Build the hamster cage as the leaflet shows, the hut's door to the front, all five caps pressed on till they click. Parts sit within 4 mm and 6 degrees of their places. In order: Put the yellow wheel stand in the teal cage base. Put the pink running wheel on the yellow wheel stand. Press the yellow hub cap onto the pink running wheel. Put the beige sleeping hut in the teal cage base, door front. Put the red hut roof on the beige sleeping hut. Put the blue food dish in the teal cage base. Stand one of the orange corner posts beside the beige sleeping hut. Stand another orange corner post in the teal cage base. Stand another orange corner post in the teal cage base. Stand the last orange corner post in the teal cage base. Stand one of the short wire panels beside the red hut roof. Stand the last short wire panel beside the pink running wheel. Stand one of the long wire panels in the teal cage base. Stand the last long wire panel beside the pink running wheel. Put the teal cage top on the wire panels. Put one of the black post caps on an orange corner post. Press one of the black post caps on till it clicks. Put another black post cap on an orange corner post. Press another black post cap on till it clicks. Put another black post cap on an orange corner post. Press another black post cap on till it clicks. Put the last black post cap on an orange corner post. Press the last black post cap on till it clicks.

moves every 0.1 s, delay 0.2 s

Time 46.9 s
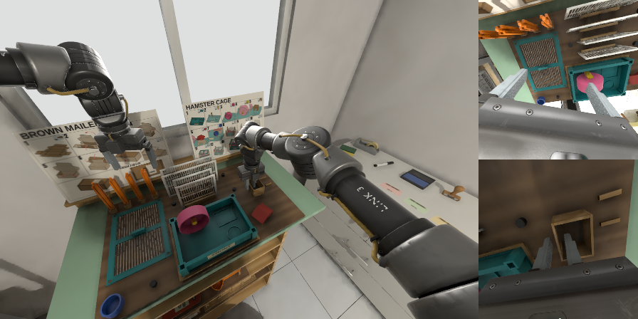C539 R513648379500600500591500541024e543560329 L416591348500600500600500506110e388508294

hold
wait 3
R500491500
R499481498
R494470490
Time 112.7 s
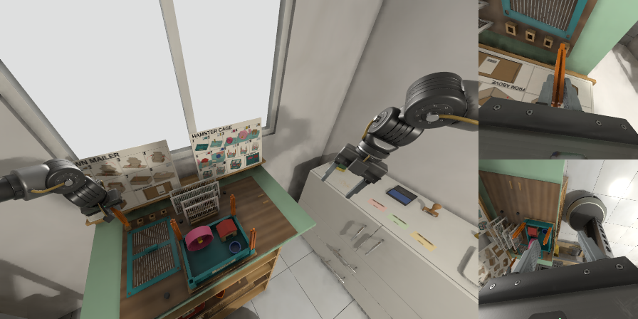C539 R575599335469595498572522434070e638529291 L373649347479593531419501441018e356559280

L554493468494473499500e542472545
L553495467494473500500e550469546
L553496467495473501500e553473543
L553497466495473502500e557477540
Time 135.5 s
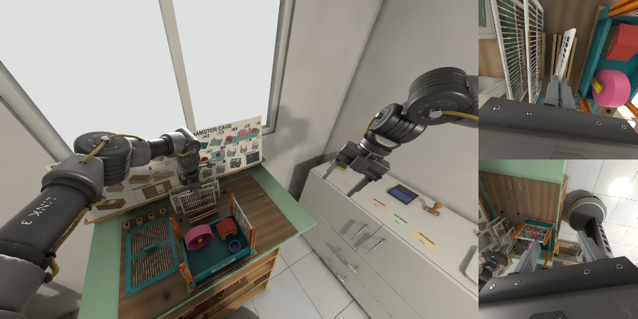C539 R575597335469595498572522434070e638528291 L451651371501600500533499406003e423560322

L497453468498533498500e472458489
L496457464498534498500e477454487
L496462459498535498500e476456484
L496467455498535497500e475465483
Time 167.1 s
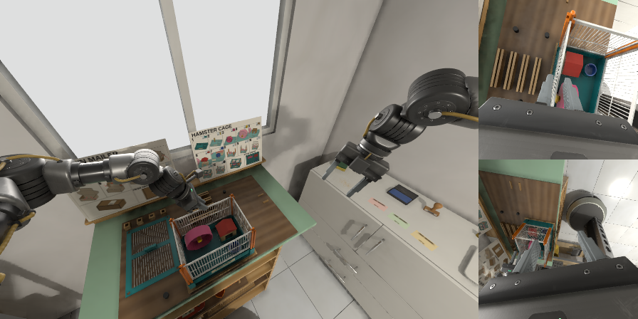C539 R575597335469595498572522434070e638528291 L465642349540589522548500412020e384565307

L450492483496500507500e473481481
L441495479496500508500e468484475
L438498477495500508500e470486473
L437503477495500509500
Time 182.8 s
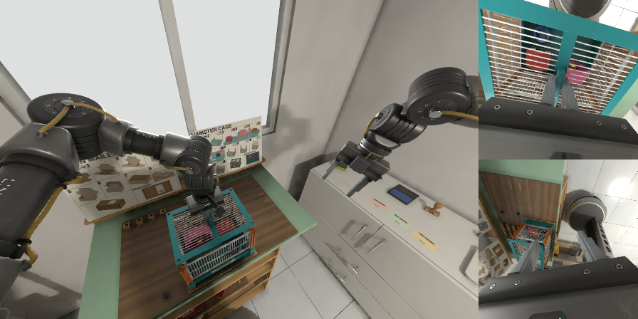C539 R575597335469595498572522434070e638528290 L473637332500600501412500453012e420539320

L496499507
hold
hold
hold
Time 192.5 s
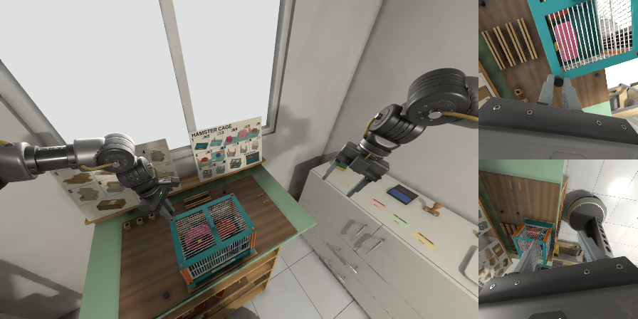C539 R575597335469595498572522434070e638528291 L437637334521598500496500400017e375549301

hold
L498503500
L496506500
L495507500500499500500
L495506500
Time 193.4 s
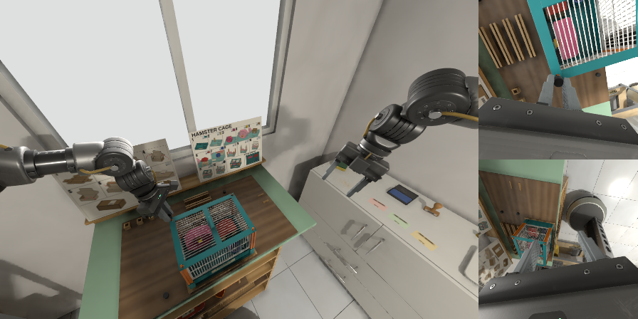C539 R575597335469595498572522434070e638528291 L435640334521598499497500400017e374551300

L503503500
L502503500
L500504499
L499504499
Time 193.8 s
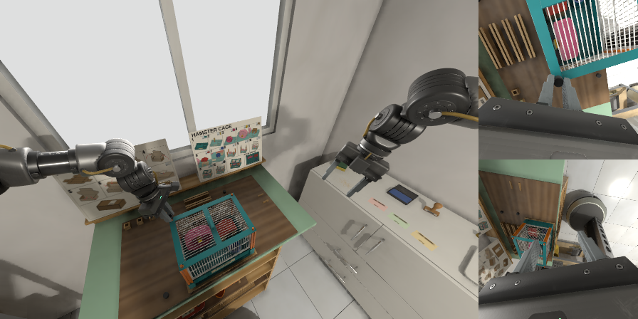C539 R575597335469595498572522434070e638528291 L436641334521598499497500400017e374552301

hold
hold
L500500501
hold
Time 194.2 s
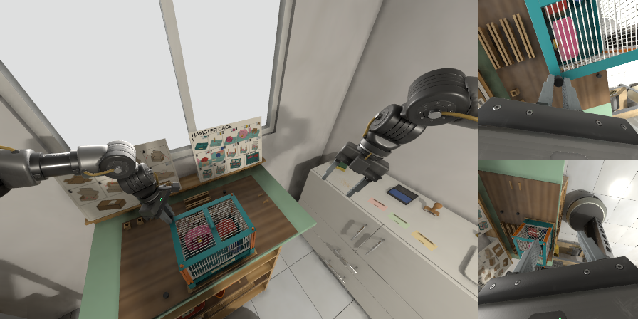C539 R575597335469595498572522434070e638528291 L436642334521598499497500400017e375553301

hold
L500501500
L499502500500500500510
L499502500500500500508
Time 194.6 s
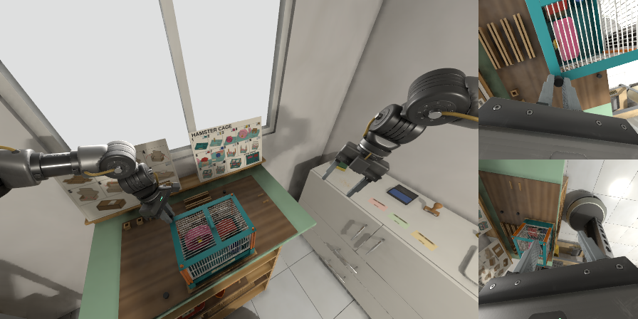C539 R575597335469595498572522434070e638528291 L436642334521598499497500400017e375553301

hold
hold
hold
L500494500
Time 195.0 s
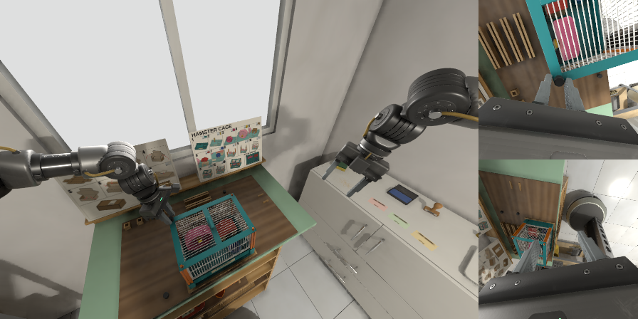C539 R575597335469595498572522434070e638528291 L436643334521598499497500400025e375553301

L500488500
L500486500
L501490499
L505495499
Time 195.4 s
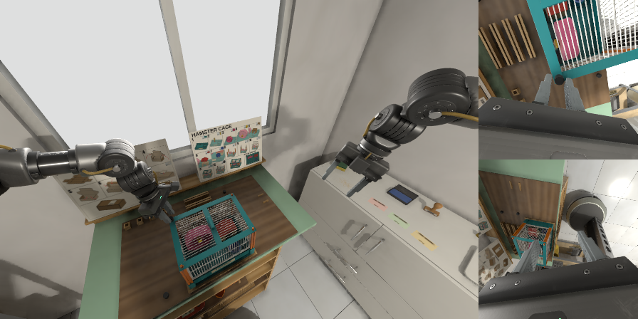C539 R575597335469595498572522434070e638528291 L436640334521598500497500400025e374552301

L508499499
L507501499
L504501500
L501500500
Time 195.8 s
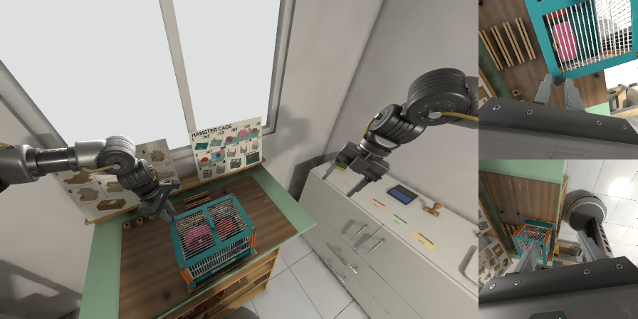C539 R575597335469595498572522434070e638528291 L438638334521598499497500400025e375551301

L500499500500500500475
hold
hold
hold
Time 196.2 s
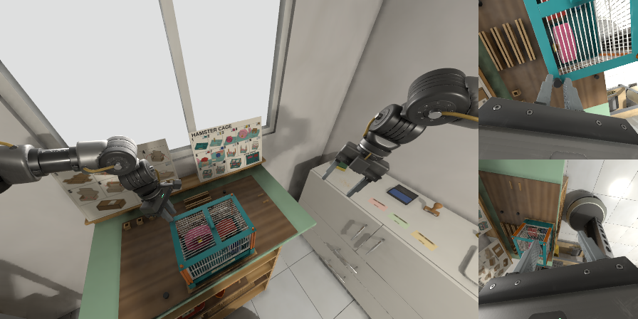C539 R575597335469595498572522434070e638528291 L438638334521598499497500400014e376551302

L500501500
L500504500
L500508500
L500509500e500503501
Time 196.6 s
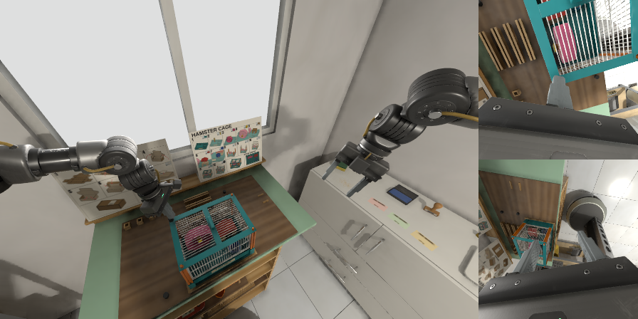C539 R575597335469595498572522434070e638528291 L438638334521598499497500400000e376551302

L500509499e500501501
L499510499e500502501
L499512499e500507501
Le500506501
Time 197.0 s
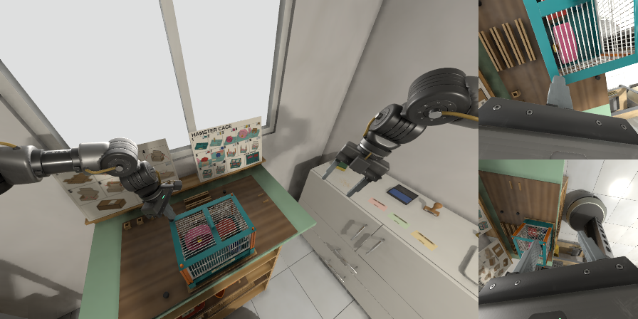C539 R574597335469595498572522434070e638528291 L438640334521598500497500400000e376551302

hold
hold
hold
hold
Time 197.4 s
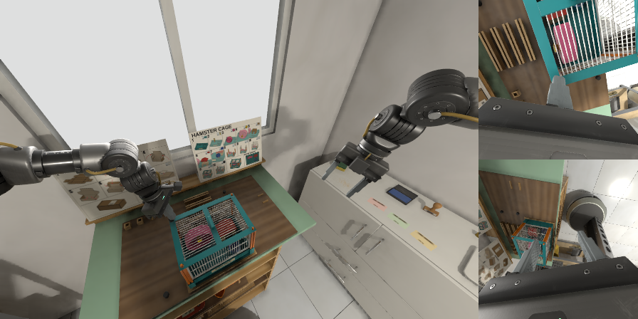C539 R574597335469595498572522434070e638528292 L438640334521598500497501400000e376552303

L499502499
L499492500
L499483501
L500476500500500500536
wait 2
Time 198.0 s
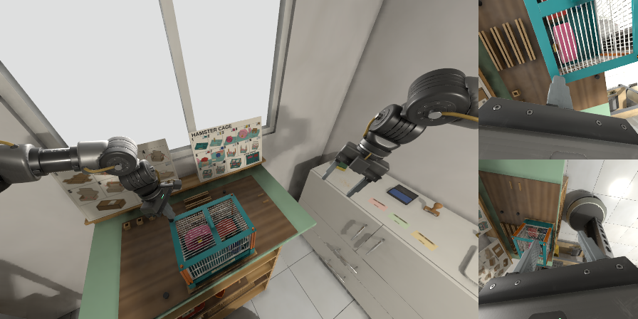C539 R575597335469595498572522434070e638528290 L438638333521598499497500400000e376550301

hold
hold
hold
hold
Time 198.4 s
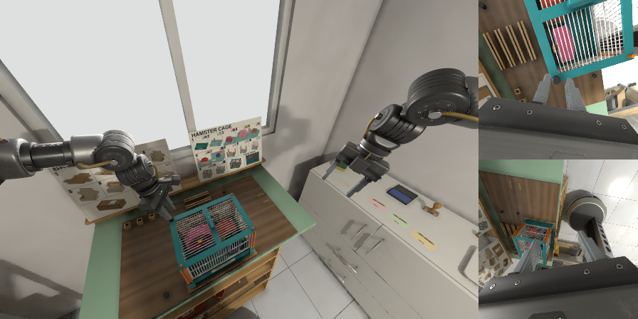C539 R574597335469595498572522434070e638528291 L438634334521598500497500400035e375547302

hold
hold
L500500500
hold
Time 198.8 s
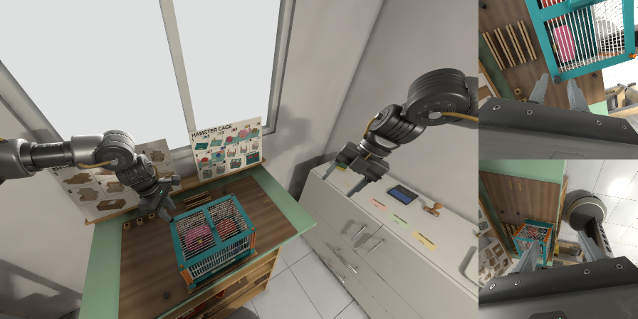C539 R575597335469595498572522434070e638528291 L438634333521598499497500400036e376547301

hold
hold
B500500501
B500500508
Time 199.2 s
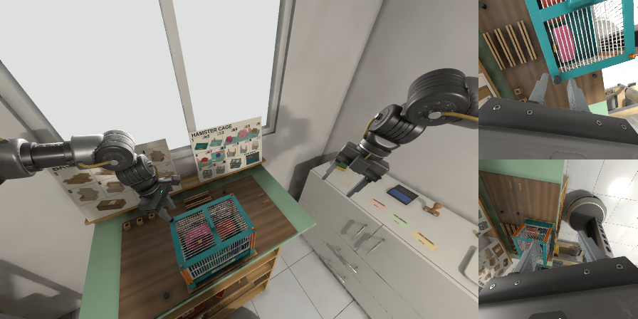C539 R575597335469595498572522434070e638528291 L438634334521598499497500400036e376547301

B500500523
R498500501 B500500540
L497501500 B500500554
L496501499 B500500564
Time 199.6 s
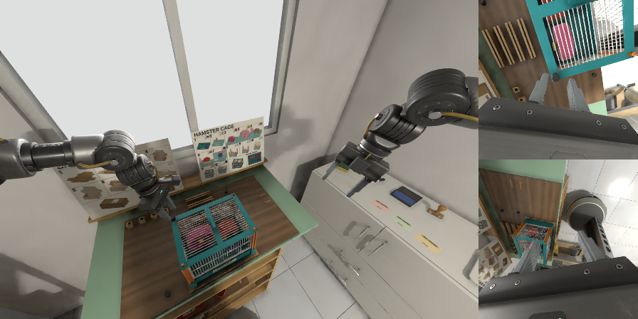C539 R574597335469595498572522434070e637528291 L438634334520598499497500400036e375547301

R497499500 B500500570
B500500573
L500499499 B500500570
R501500499 B500500564
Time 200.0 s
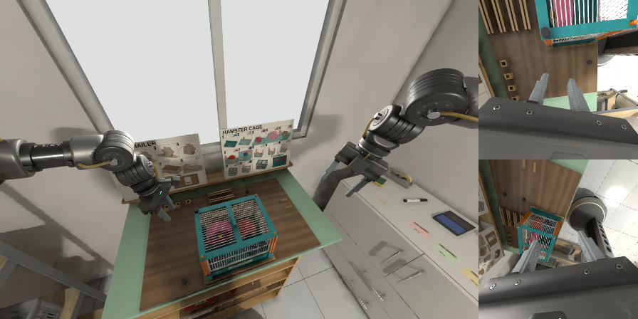C539 R574597335469595498572522434070e638528291 L438634333521598499497500400036e376547301

B500500553
B500500540
L502500500 B500500524
R503500499
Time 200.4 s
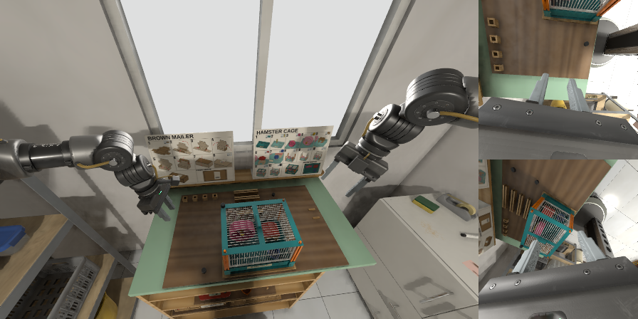C539 R574597335469595498572522434070e638528291 L438634333521598499497500400036e375548301

R504500498 L503499500
hold
hold
hold
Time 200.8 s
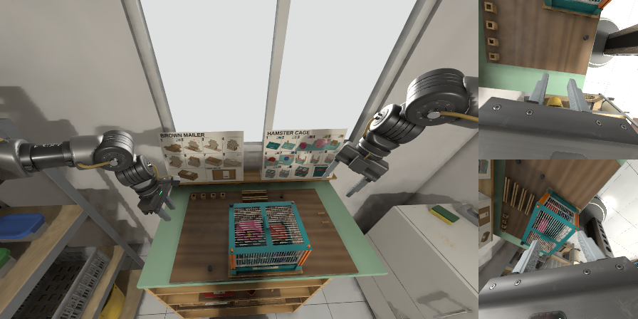C539 R575597335469595498572522434070e638528291 L438634333521598499497500400036e376548301

hold
L503507497500502501500
L510515492501504502500
L520528485501507503500
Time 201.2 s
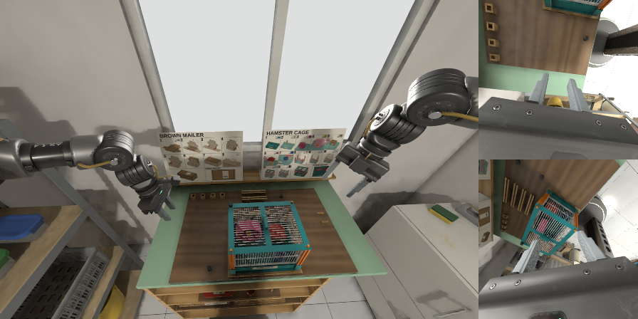C539 R575597335469595498572522434070e638528291 L438634333521598499497500400036e376547301

L527538480502509504500
L531546476502511505500
L531549475502512506500
L532549474502512506500e541533522
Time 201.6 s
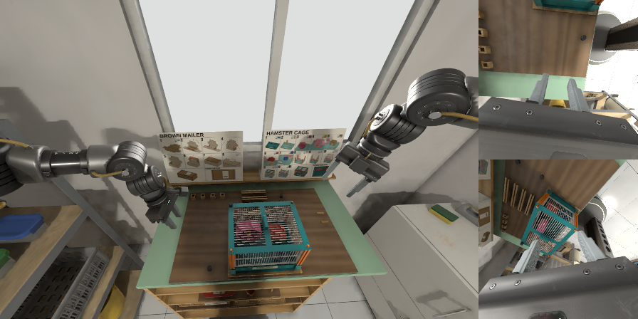C539 R575597335469595498572522434070e638528291 L444643329517599499489501401036e381553306

L532550473502512506500e546535520
L533549474502512506500e547536517
L532548474501512505500e549536513
L528542477501511505500e545535508
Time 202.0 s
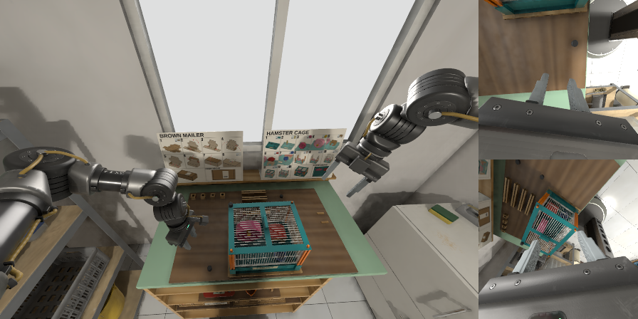C539 R575597335469595498572522434070e638528291 L456662319509600499473502404036e396566314

L523536481501510504500e539530504
L517526486501507503500
L511516491501504502500
L505507495
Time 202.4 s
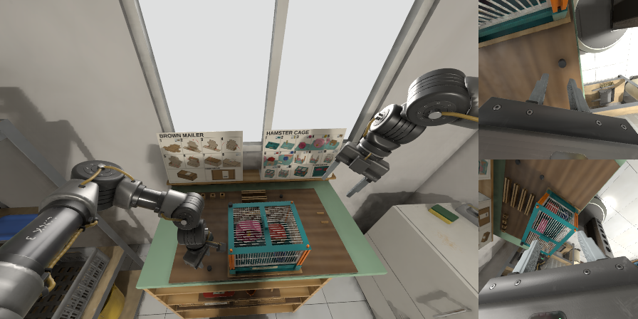C539 R574597335469595498572522434070e638528291 L467679310502600500459500409036e413579318

hold
hold
hold
hold
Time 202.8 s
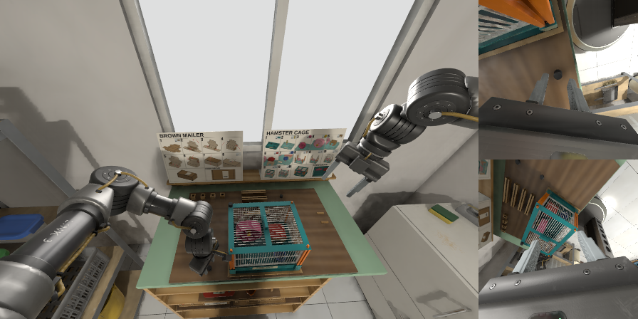C539 R575597335469595498572522434070e638528291 L470683308500600500456500410036e419583318

L500505500
L500510500
L499515500499501500500
L499516501
L499514500
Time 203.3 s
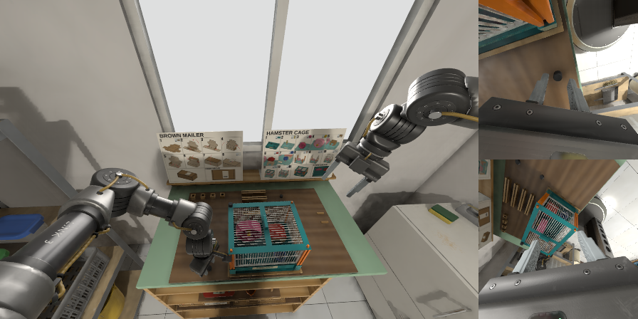C539 R575597335469595498572522434070e638528291 L470686308500600500455500410036e419584318

L500511500
hold
hold
hold
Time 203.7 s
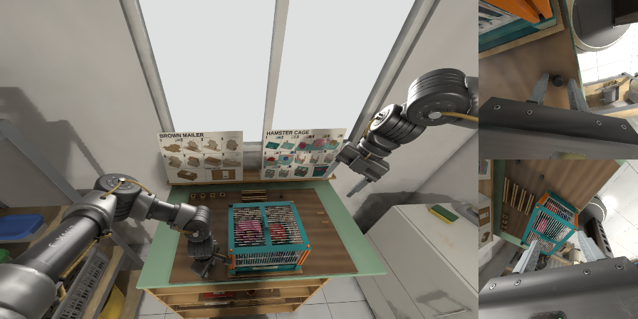C539 R575597335469595498572522434070e638528291 L470691308500600499455500411036e419588316

L500500500500500500464
hold
hold
hold
hold
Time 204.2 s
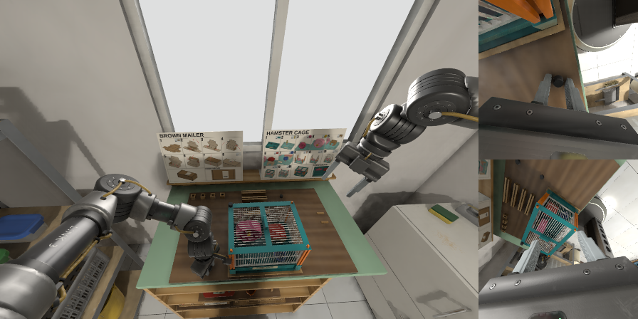C539 R575597335469595498572522434070e638528291 L470691308500600500455500411019e419589316

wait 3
L500490499
L500478499500501500500
L500460500500504500500
L500446500500508500500e498457511
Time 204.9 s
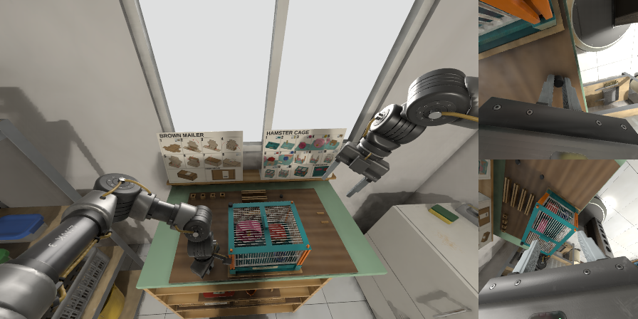C539 R575597335469595498572522434070e638528291 L470689308500600500455500411017e419588316

L500436501500512500500e499445512
L501433500500514500500e500444509
L505434499499516501500e504444507
L513436499499517501500
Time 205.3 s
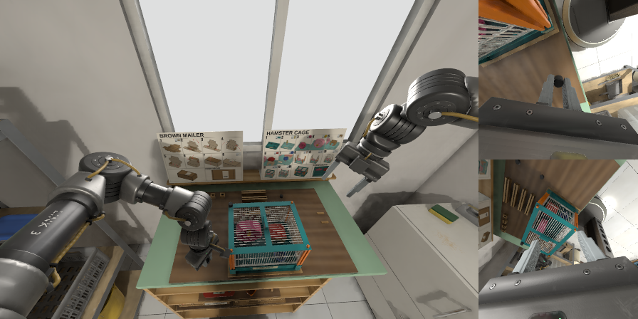C539 R575597335469595498572522434070e638528291 L470668308501600500445501417017e418573320

L526444497499518500500e527446503
L540451496500518500500e541446502
L546467495500516500500e548461500
L546481495500514500500
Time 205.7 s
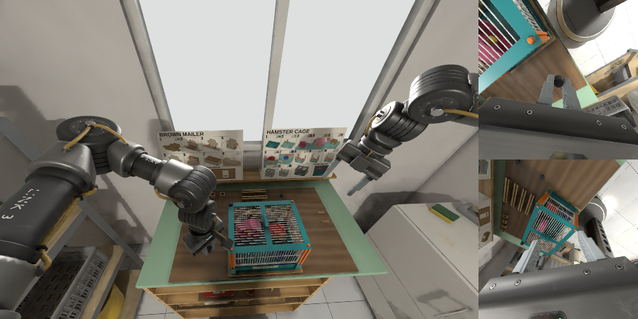C539 R575596335469595498572522434070e638528290 L477644308501600500428500431017e422552322

L536490496500510500500
L523495498500506500500
L510498499
hold
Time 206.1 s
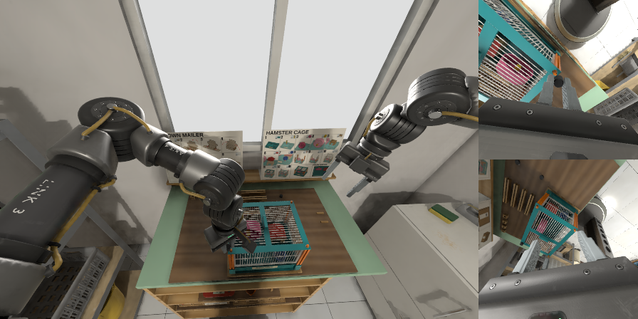C539 R574597335469595498572522434070e637528291 L492637306500600500417500444017e438542322

hold
hold
hold
L501500499
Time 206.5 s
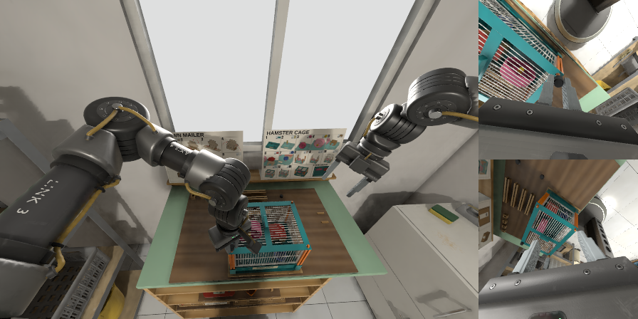C539 R575597335469595498572522434070e638528291 L494637306500600500416500445017e442542322

L500501498500499500500
L498503500
L496506503
L496506505
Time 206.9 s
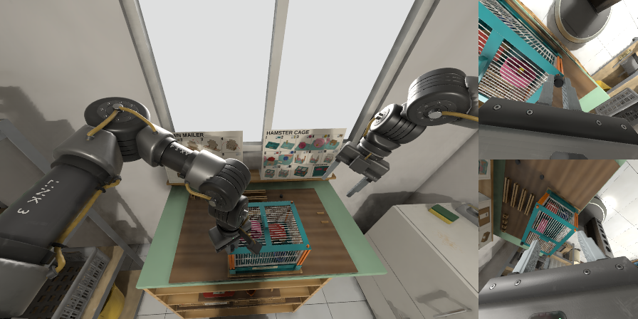C539 R575597335469595498572522434070e638528291 L494637305500600500417500445017e442542322

L497506505
L499504502
L500504500
L501503499
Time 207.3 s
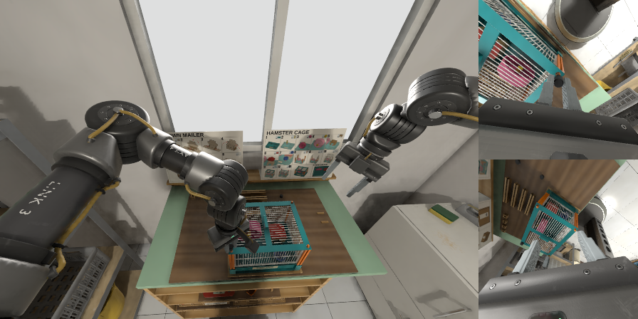C539 R575597335469595498572522434070e638528291 L493640307500600500417500444017e441543322

L501503499
L501503499
L500503499
L500503499
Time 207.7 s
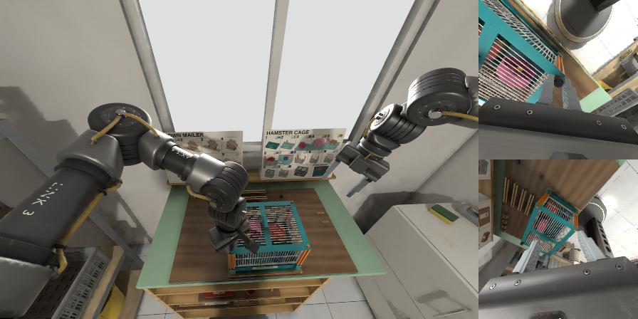C539 R575597335469595498572522434070e638528291 L493641307500600500417500444017e441545322

L500503500
L500503500
hold
hold
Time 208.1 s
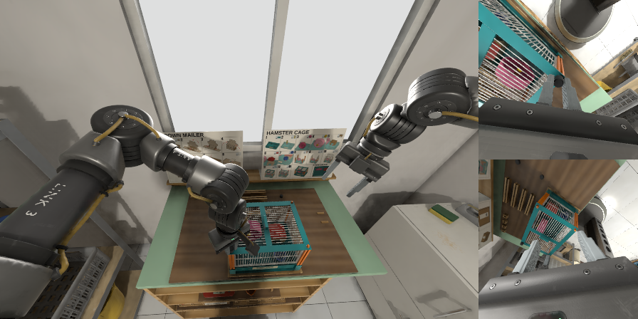C539 R575597335469595498572522434070e638528291 L494642307500600500417500444017e442546322

hold
L499501500
L499502500500500500510
L499502500500500500508
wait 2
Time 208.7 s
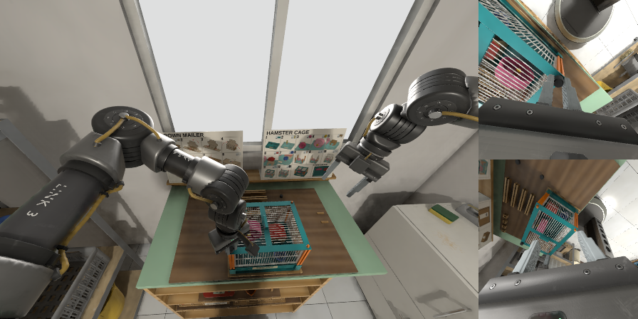C539 R575597335469595498572522434070e638528291 L493643307500600500417500444017e441546323

L500499500
L500493500
L500488500
L500487500
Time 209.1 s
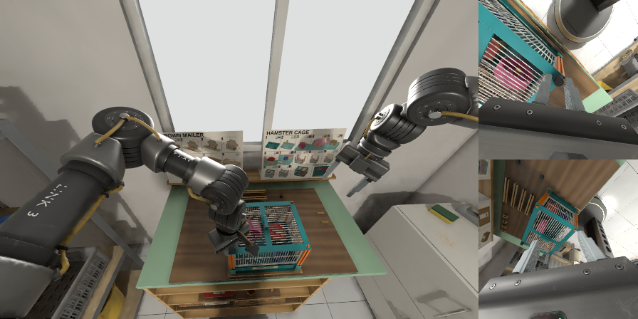C539 R575597335469595498572522434070e638528291 L493643307500600500417500444025e441547323

L500490500
L500495499
hold
hold
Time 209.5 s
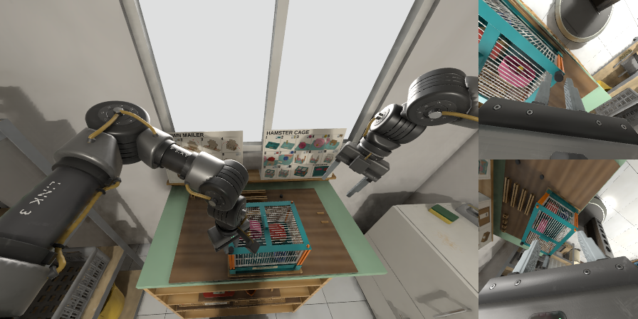C539 R575597335469595498572522434070e638528291 L493639307500600500417500444025e441543322

L500500499500500500475
hold
hold
hold
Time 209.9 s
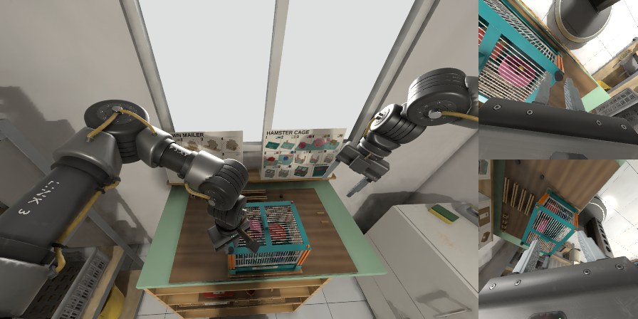C539 R575597335469595498572522434070e638528291 L494638307500600500417500444022e441543322

hold
hold
L500501500
L500504500
L499508500
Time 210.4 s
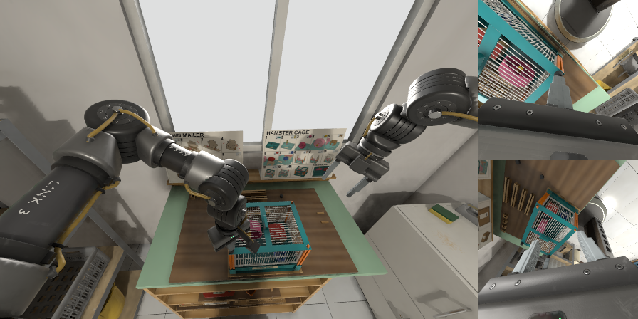C539 R575597335469595498572522434070e638528291 L494638307500600500417500444000e441543322

L499509500
L500508500
L500509500
L500511500
